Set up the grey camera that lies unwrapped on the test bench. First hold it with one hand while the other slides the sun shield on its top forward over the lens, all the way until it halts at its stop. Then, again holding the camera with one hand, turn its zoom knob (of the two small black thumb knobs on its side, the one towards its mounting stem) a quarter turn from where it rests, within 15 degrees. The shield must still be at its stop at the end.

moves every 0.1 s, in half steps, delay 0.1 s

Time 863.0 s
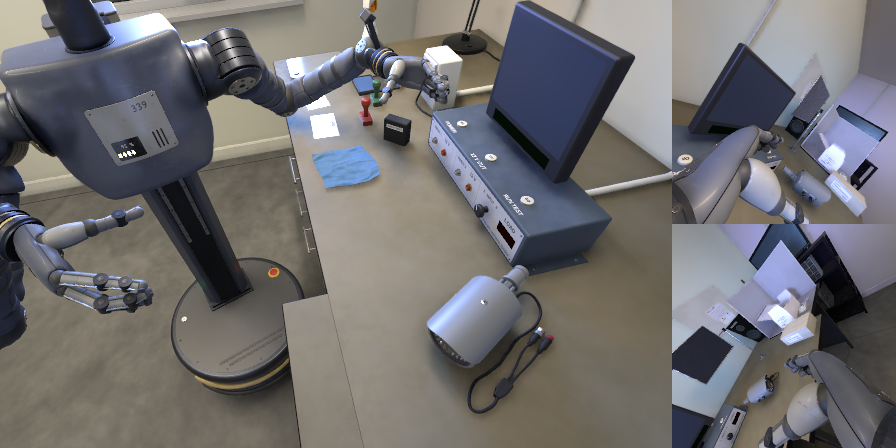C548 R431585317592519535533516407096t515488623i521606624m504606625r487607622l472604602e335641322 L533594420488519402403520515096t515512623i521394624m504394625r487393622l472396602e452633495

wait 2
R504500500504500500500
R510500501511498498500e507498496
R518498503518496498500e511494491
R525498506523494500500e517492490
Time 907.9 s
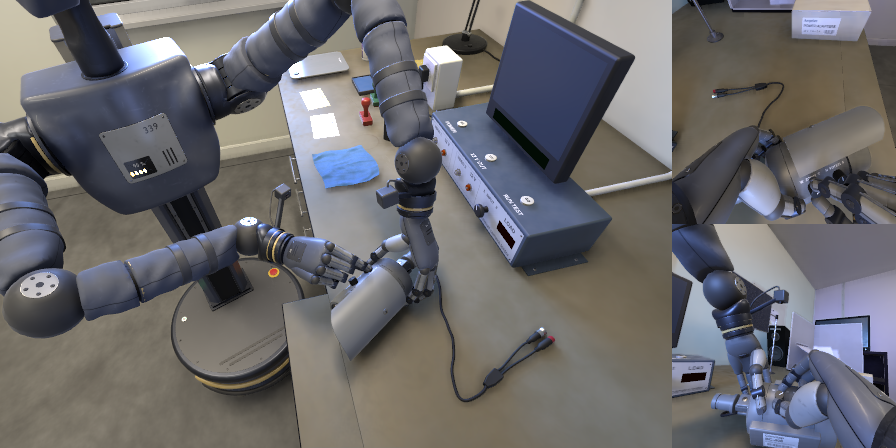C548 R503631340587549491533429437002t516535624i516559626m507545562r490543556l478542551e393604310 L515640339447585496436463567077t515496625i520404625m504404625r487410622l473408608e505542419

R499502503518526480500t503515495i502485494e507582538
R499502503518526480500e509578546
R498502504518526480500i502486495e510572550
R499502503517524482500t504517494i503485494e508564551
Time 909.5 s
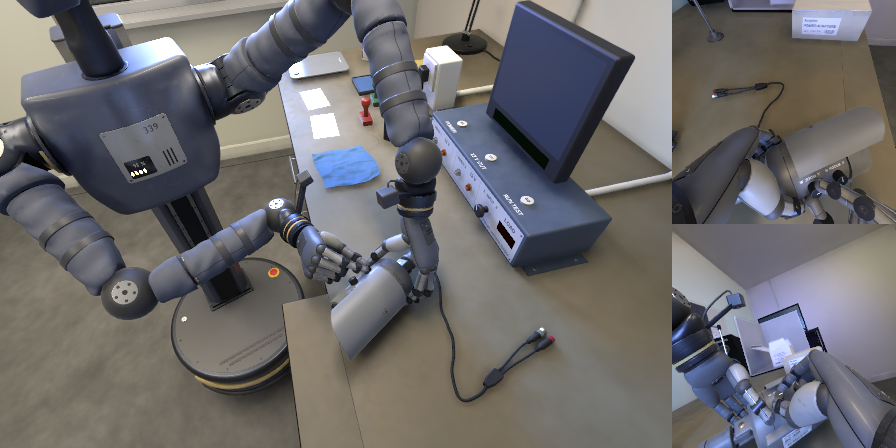C548 R503632341590527466484448416001t516535624i516558625m507545562r490543556l478542551e398636333 L515640339447585496436463567077t515496625i520404625m504404625r487410622l473408608e505542419

hold
hold
Rt503518493i502483493
Rt502509497i501491497
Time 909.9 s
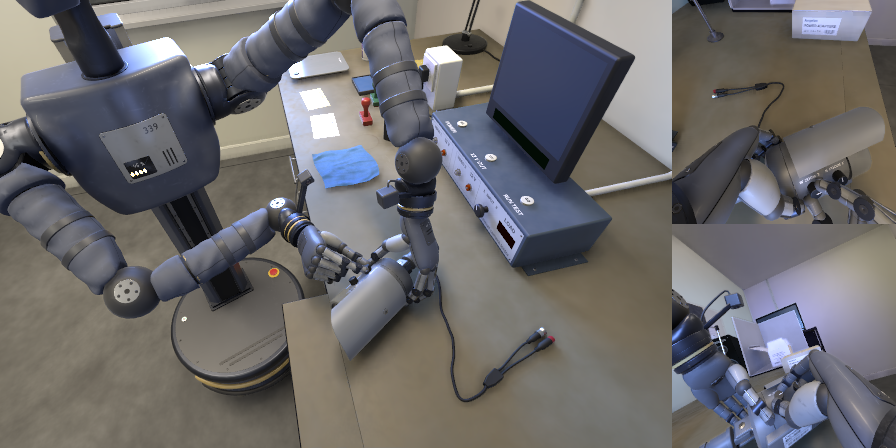C548 R503632341590527466483449416002t516535624i516559625m507545562r490543556l478542551e398636334 L516640339447585496436463567077t515496625i520404625m504404625r487410622l473408608e505542419

Rt499500500i501500500
Rt500499500i500502500
Rt500498500i500503500
Rt500497500i499504500
Rt500493500i500507500m500500502r500499502l500499501
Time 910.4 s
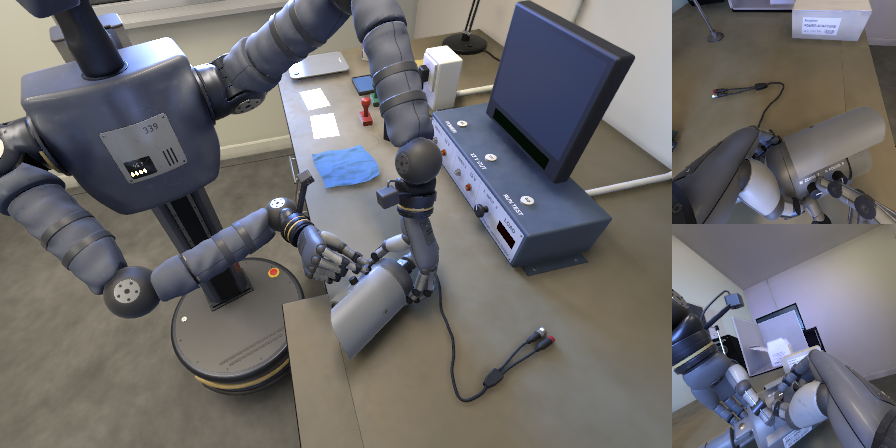C548 R503632341590527466483449416006t516532624i516561625m507545562r490543556l478542551e398636334 L516640339447585496436463567077t514496625i520404625m504404625r487410622l473408608e505542419

R498498501t499491500i499507500m500499507r500496504l501498505
R498498501t499492500m500499506r500499505l500499503
Rt499493500m499500506r500499503l501499505
Ri500502500m500500502r500501504l501499504
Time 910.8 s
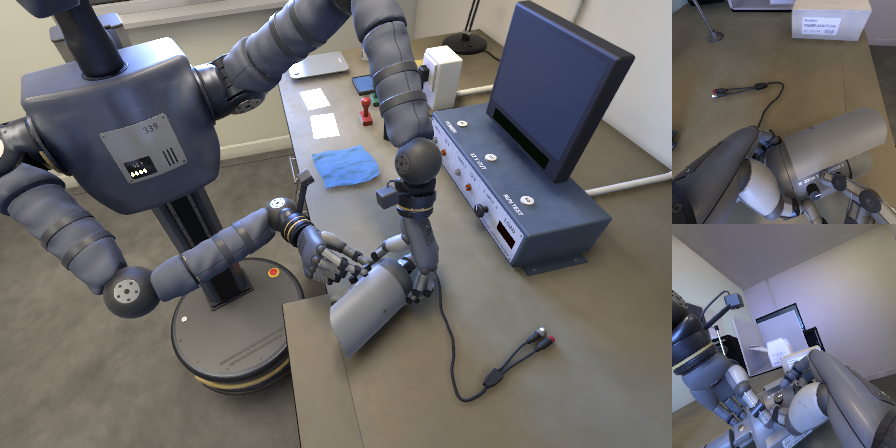C548 R503632341590527465483449416015t516526624i515568625m507544568r490541560l478540554e398636334 L515640339447585496436463567077t513496625i520404625m504404625r487410622l473408608e505542419

R498498501t499495500m500500502
R498496504i499503500m500500502r500500503l500499502 Lt505465495i500524500
R493490507
R487482513m500500502r500500502l500500501
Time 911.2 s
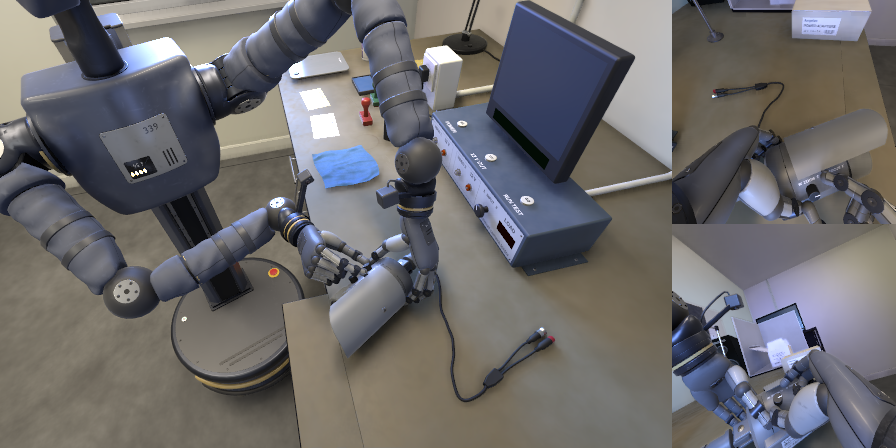C548 R503632341590527465483449416018t515523624i515569625m507544571r490541564l479539558e398636334 L516640339447585496436463567077t512496625i521404625m504404625r487410622l473408608e505542419

R472472512497498502500t500498501i500499500m500500502r500499501
R454460505493492507500t500502501m500500502r500499501e475486456
R440456490490484513500t500504500e454478430
R433460475487478517500t501503500e437472417 Lt505465496
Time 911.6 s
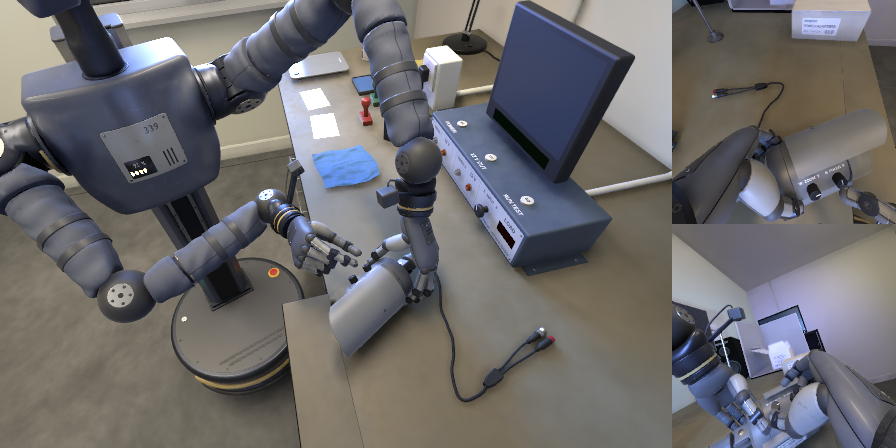C548 R497626343590528467486447417021t514521624i515570625m507544573r490540565l478539559e396635330 L516640339447585496436463567077t513496624i521405625m504404625r487410622l473408608e505542419

R431466468483476518500e425466412 L497498499498500497500
R431470465481476519500e417458415 L498498501493500493500
R433470464482476520500e412450422 L501496502487500487500e497492518
R435470463484476519500e407442428 L504492502480500479500
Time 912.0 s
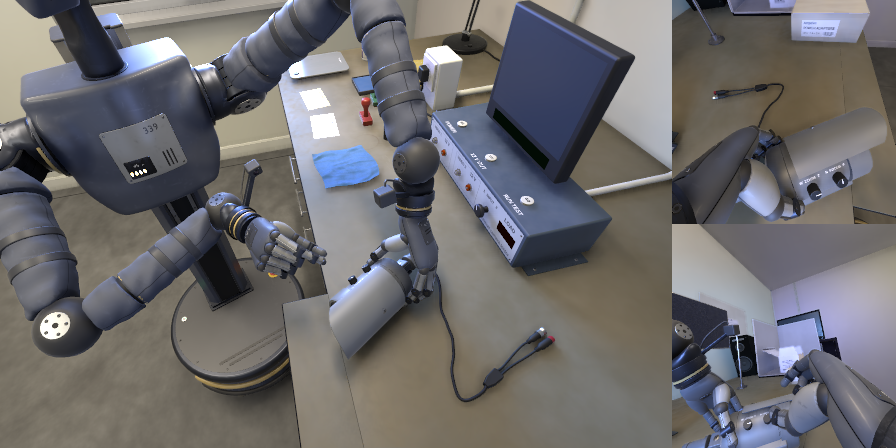C548 R483619337590538478508437423018t515524624i515570625m507544574r490540566l478539559e380628312 L515640339449586494435466568077t514497624i521405625m504404625r487410622l473408608e505542419

R440474467485476518500e408440439 L507490503477500474500e487480517
R447476471486480516500e417444453 L510490501474500474500
R458480477488484512500 L509492499473500475500
R468484482492488510500 L513492499473500475500e485484491
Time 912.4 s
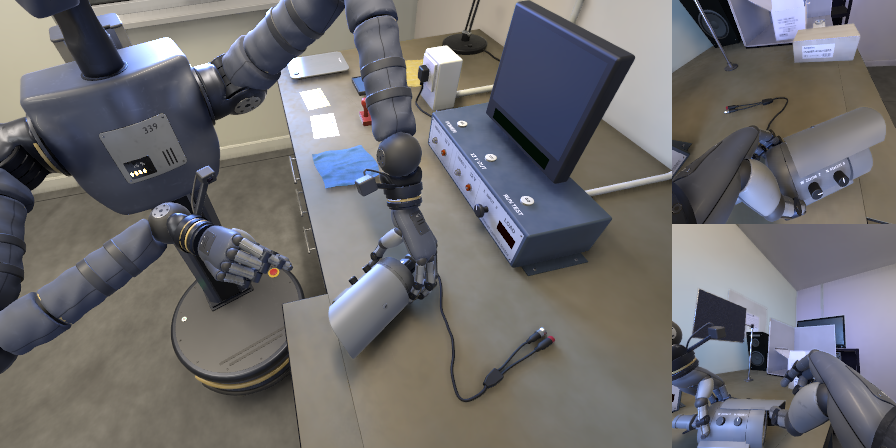C548 R470614331587548488529431433018t515524624i515570625m507544574r490540566l478539559e361616299 L517639339463591480431488572077t516497625i521405625m504405626r487410622l473408608e503539423

R478490488495492508500 L520494497474500474500e497496499
R491496494498496504500 L525496499474498474500e508508505
L525498499474498474500e516518507
L527498498474500474500e523528511
